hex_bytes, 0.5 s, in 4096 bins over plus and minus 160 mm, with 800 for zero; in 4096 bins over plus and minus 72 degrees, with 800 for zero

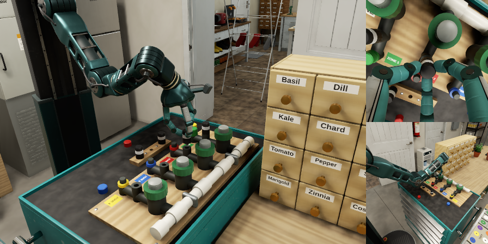R -9 403 794, 17 98 -6, -61 6 -79, 19, tips 0 -18 152, 17 10 152, -12 7 151. Base. Camera 504, -2 42 91, 100 4 0

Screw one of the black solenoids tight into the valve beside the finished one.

7EF8018518007E5802E208008417C07B37D979984E7D97A7800800800
